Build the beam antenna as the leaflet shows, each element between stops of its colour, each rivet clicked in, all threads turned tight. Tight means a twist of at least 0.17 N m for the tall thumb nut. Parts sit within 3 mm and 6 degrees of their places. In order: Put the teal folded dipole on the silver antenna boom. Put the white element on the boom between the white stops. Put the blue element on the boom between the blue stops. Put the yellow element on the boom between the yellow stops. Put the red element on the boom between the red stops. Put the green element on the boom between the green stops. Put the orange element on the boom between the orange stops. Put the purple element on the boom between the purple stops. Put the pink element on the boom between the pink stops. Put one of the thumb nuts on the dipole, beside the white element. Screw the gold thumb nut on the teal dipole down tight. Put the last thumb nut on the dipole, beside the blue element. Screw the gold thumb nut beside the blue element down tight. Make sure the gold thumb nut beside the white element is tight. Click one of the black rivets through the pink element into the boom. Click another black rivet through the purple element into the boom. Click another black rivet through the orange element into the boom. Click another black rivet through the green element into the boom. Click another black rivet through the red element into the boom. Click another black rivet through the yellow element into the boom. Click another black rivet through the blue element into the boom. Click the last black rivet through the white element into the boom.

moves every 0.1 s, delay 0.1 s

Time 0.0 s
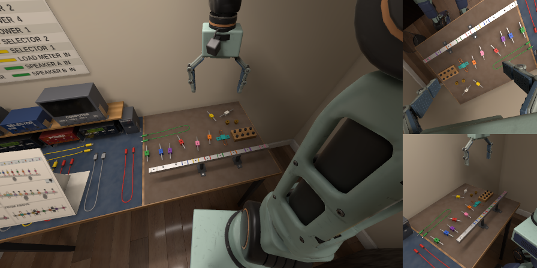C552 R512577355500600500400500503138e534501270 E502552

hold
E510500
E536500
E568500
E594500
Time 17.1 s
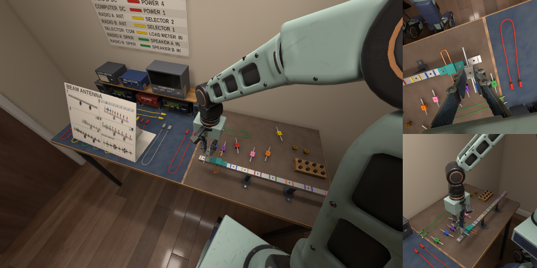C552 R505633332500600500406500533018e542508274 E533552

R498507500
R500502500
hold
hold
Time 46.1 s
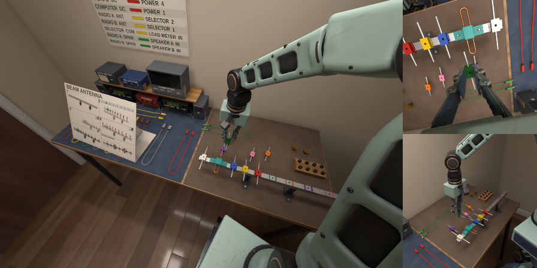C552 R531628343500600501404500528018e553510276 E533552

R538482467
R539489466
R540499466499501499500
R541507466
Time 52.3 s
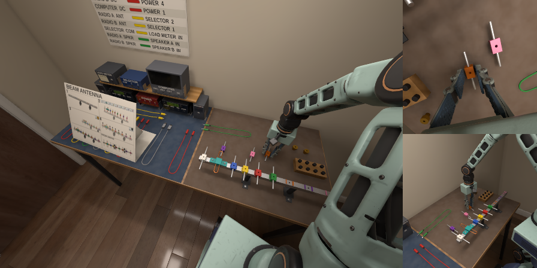C552 R584662349500600500413500550024e576526291 E533552

hold
hold
hold
hold
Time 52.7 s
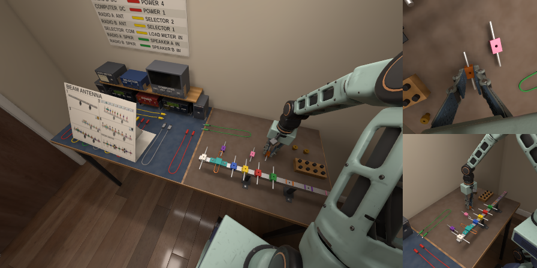C552 R584662349500600500413500550018e576526291 E533552

R500489498
R500478494500499500500
R501471480500497500500
R502469466500496500500
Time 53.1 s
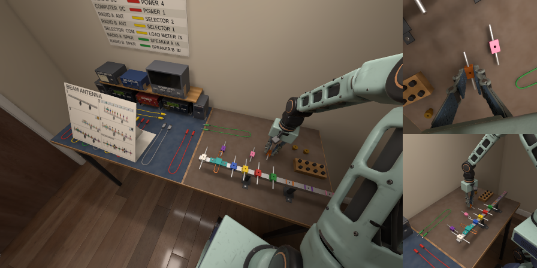C552 R584658348500600500413500549018e575524288 E533552

R502468458500494501500
R502467455499493501500
R503467454499493500500
R503469454499494500500
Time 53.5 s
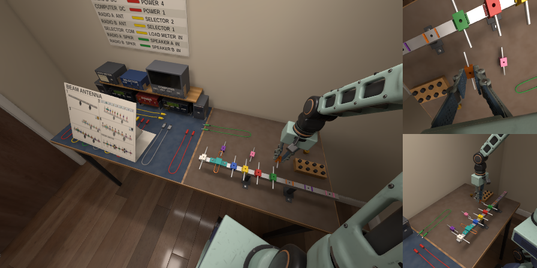C552 R586642329500600501409500541018e571511271 E533552

R502475457499495501500
R502483462499495501500
R502494465499495500500
R502504470498496500500
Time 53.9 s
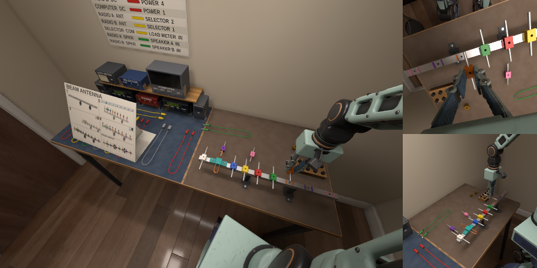C552 R587632311500600501406500533018e561503253 E533552

R502509482
R501511492
R500508498
R499503500
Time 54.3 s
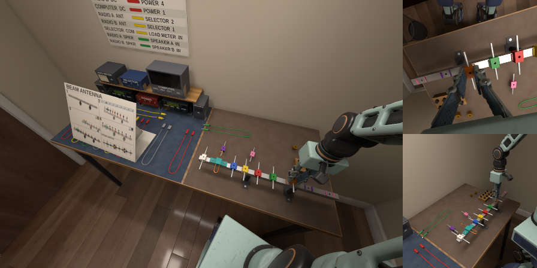C552 R587636304500600500405500531018e559502250 E533552

hold
R500499500
R500500500
R500505501
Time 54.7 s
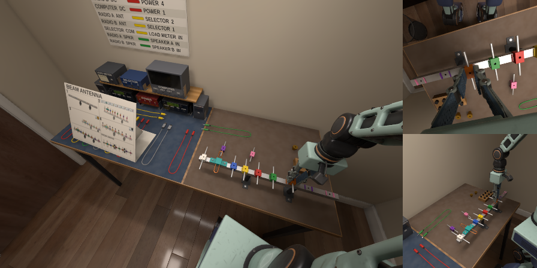C552 R587636304500600500405500531018e559502251 E533552

R500509501
R501509500500499500500
R500507500
R500506500
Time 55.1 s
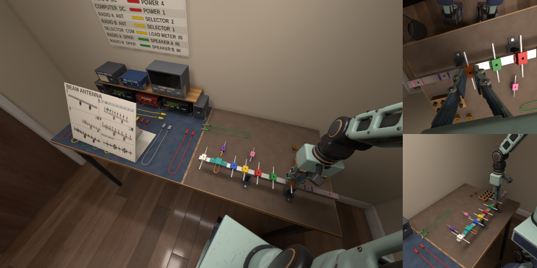C552 R587639304500600500405500530018e562503253 E533552

R500506500
hold
hold
hold
R500501500500500500510
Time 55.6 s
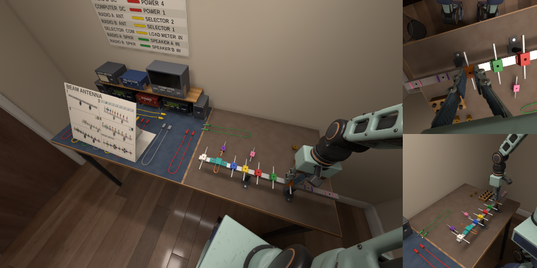C552 R587641304500600500405500530018e563504254 E533552

R500501500500500500508
hold
hold
R500494500
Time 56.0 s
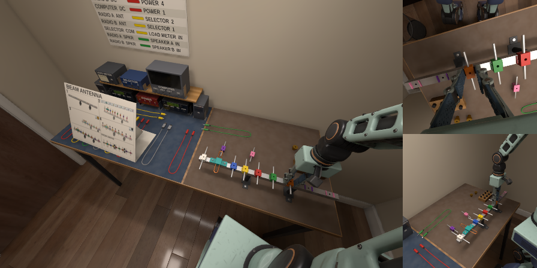C552 R587642304500600500405500530027e563504254 E533552

R499484500
R493478507501501500503
R482479517
R471484527
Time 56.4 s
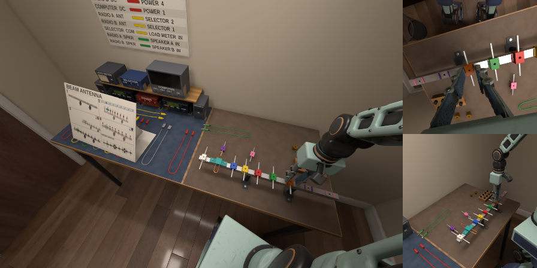C552 R586636305500600500405500531028e559502251 E533552

R464492532499501500500
R461498536
R460502537
R461506536501501501500
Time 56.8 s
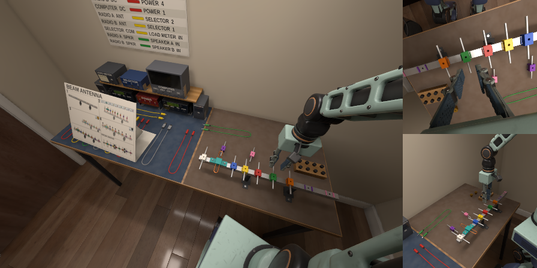C552 R572632318501600500405501532030e557503255 E533552

R460511536
R461515535501501500500
R463517534500501500500e505516537
R463521534501501501500e502518540
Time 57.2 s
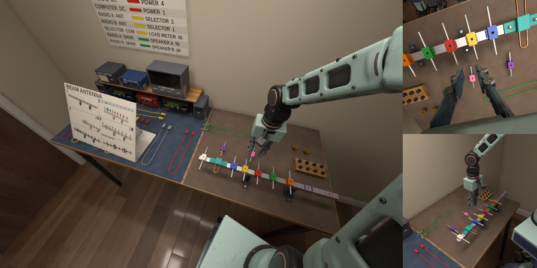C552 R554636333501600500406501533030e559507268 E533552

R465524533501501501500e496520539
R465525532501501500500e492522539
R466524531501501500500
R471521527
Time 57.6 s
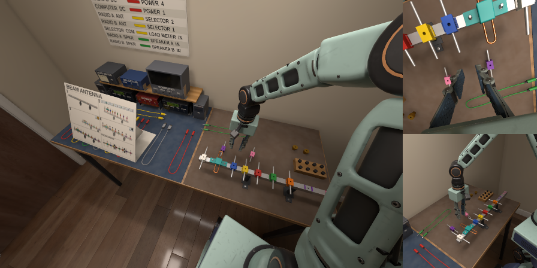C552 R540644346500600499406500534030e558516286 E533552

R479516519501501501500
R488509511
R496503504
R500500501501500500500
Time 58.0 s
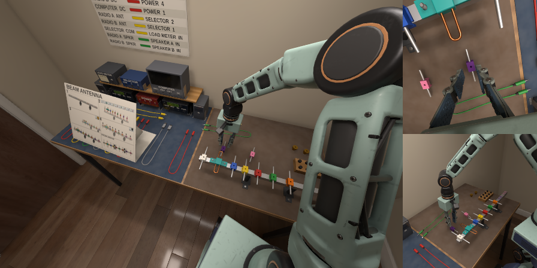C552 R529653356500600499407500536030e554524296 E533552

hold
hold
R499507500
R499514499
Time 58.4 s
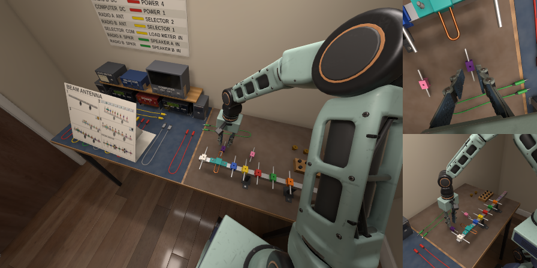C552 R529653357500600500407500536030e553524296 E533552

R499517499
R500516499
R500513500
R500510499
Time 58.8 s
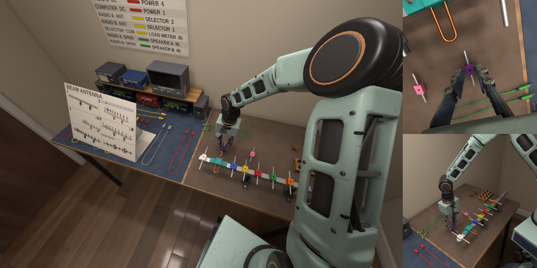C552 R528660356500600500407500536030e553527299 E533552

R500505500
hold
hold
R500500500500500500481
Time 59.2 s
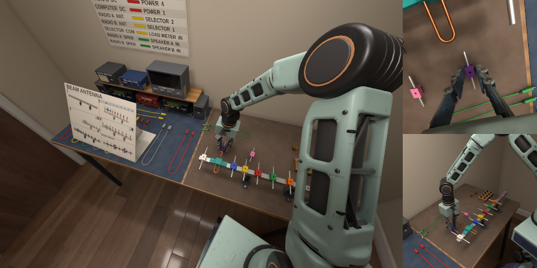C552 R528662356500600500407500536030e552528301 E533552

hold
hold
hold
hold
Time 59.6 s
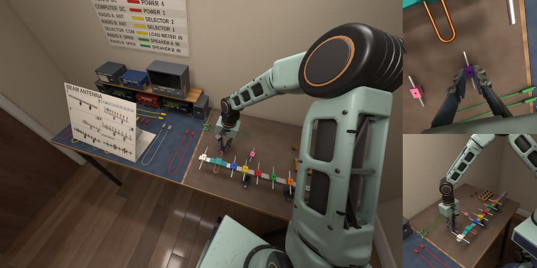C552 R528662356500600500407500536019e552528301 E533552

hold
hold
hold
R501489499
R504476497
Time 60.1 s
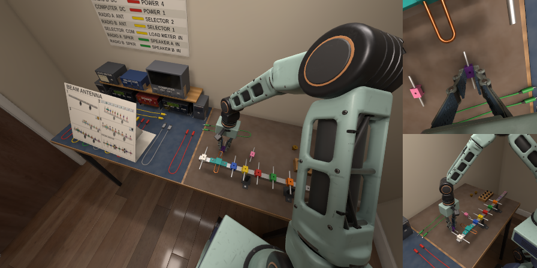C552 R528662356500600500407500536018e552528301 E533552

R512465490
R521460483
R526458480499499500500
R527458479
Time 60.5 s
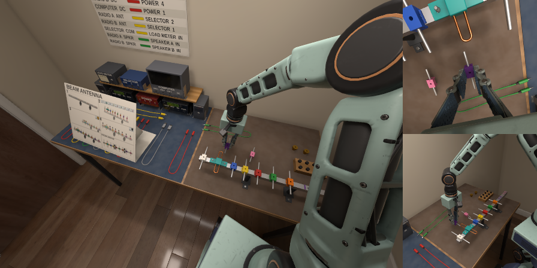C552 R533649352500600501407500536018e555519290 E533552

R525461480499499500500
R522468483
R519481485499499500500
R519493486
